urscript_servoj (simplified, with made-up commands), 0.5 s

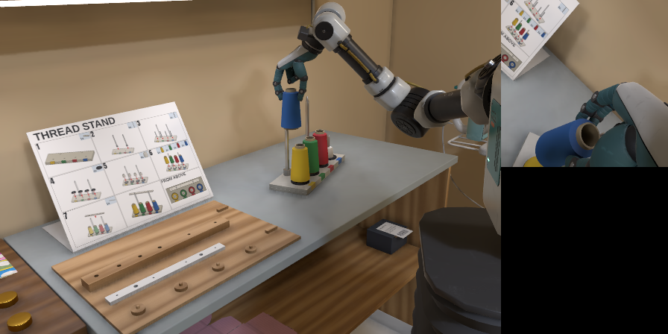R joints 43 58 101 48 -103 23, 484 -521 284, 0 0 -100, 95 -32 0, 38, tips 15 20 124, 24 73 125, 6 72 125, -10 43 56, -22 42 51. Torso joints 332. Base. Camera 234 683 523, 28 -90 -34, -96 -28 -5
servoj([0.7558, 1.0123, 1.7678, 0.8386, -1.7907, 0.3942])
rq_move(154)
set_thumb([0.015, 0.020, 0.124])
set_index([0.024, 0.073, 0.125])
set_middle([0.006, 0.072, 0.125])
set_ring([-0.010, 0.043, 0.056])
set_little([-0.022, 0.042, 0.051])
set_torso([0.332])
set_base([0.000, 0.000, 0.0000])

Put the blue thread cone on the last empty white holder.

servoj([0.8201, 1.1785, 1.4707, 0.8067, -1.7061, 0.3489])
rq_move(192)
set_thumb([0.016, 0.037, 0.121])
set_index([0.023, 0.064, 0.124])
set_middle([0.006, 0.065, 0.123])
set_ring([-0.010, 0.043, 0.055])
set_little([-0.021, 0.041, 0.051])
